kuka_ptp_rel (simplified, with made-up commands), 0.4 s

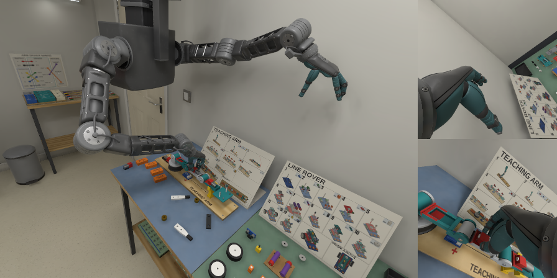R joints 29 37 -77 104 43 -41 -9, 342 -9 964, 0 1 -100, 28 96 1, 21, tips 15 27 125, 23 63 126, 5 63 125, -10 43 56. L joints 95 -7 -63 27 34 -73 27, 790 54 1452, 14 25 -96, -99 2 -14, 96, tips 15 12 123, 21 -106 124, 4 -106 125, -13 -107 122. Torso joints 623. Base. Camera 771 -719 1591, -40 78 -47, 86 50 10

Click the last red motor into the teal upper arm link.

R: PTP_REL {A1 -4.90, A2 4.53, A3 3.77, A4 11.68, A5 -9.60, A6 -5.60, A7 12.22}
R: GRIP(35.7)
R: SET_thumb({thumb_x -0.1, thumb_y -4.2, thumb_z -0.1})
R: SET_index({index_x 0.0, index_y 7.6, index_z -0.8})
R: SET_middle({middle_x 1.0, middle_y 6.0, middle_z 0.0})
R: SET_ring({ring_x 0.0, ring_y -2.0, ring_z 7.2})
L: PTP_REL {A1 -0.03, A2 0.06, A3 0.00, A4 0.15, A5 0.00, A6 -0.07, A7 0.04}
